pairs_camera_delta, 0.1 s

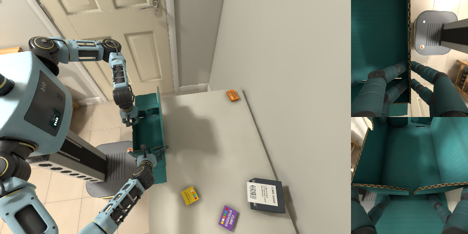R -132 177 859, -5 -23 97, 99 -15 2, 112, tips 18 -89 117, 19 92 116, -19 45 132, -19 -45 131. L -227 20 912, -3 48 88, -99 10 -9, 0, tips 18 6 130, 19 -7 130, -19 -6 130, -19 6 130. Base. Camera 1659, -6 -48 -88

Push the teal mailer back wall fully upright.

R: position x=-1 y=+3 z=+6 rotation rx=-0.2 ry=-0.6 rz=-0.4 thumb thumb_x=+0 thumb_y=+0 thumb_z=+0 index index_x=+0 index_y=-3 index_z=+3 middle middle_x=+0 middle_y=-6 middle_z=+2 ring ring_x=+0 ring_y=+0 ring_z=+0 | L: position x=+1 y=+1 z=+1 rotation rx=-0.1 ry=+0.0 rz=+0.2 thumb thumb_x=+0 thumb_y=-20 thumb_z=-12 index index_x=+0 index_y=+31 index_z=-22 middle middle_x=+1 middle_y=+28 middle_z=-18 ring ring_x=+1 ring_y=-31 ring_z=-22 | base forward=+0 left=+0 turn_left=+0.0
